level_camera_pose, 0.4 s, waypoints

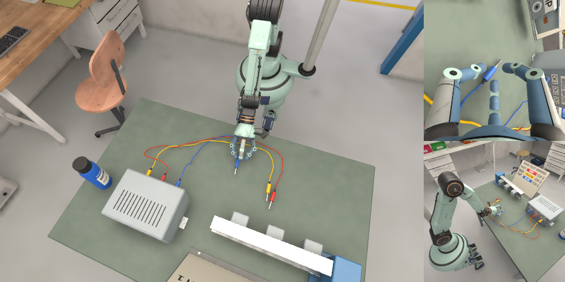R 64 958 458, -18 61 -77, -91 -40 -11, 34, tips 0 -25 146, 21 13 146, -22 13 147. Base. Camera 1005, -6 87 49, 100 7 0
R516739365482561423409460489034t500500500i500500500m500500500 B500500500

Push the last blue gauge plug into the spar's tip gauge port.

R512746364481561423409460490028t500502500i499499500m502499499
